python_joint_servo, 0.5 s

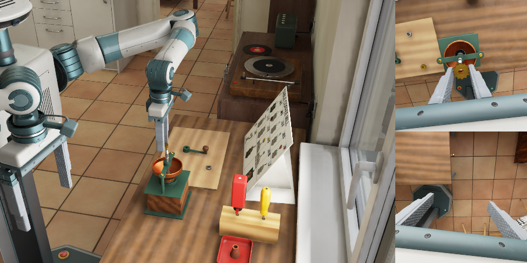R joints -16 129 34 116 -51 85 -139, 448 -358 461, 0 0 -100, 0 -100 0, 128. L joints 105 47 -99 132 -81 85 94, 447 195 258, 0 0 -100, 17 -99 0, 36. Torso joints 712. Base. Camera 987 -892 1080, -30 79 -54, 93 36 1
right.servo_j([-0.281, 2.250, 0.598, 2.024, -0.891, 1.477, -2.418])
right.gripper.move(0.128)
left.servo_j([1.827, 0.812, -1.720, 2.308, -1.415, 1.477, 1.643])
left.gripper.move(0.036)
torso.move(0.712)
base.move(0.000, 0.000, 0.000)

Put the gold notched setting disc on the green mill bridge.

left.servo_j([1.787, 0.808, -1.739, 2.276, -1.469, 1.469, 1.619])
left.gripper.move(0.026)
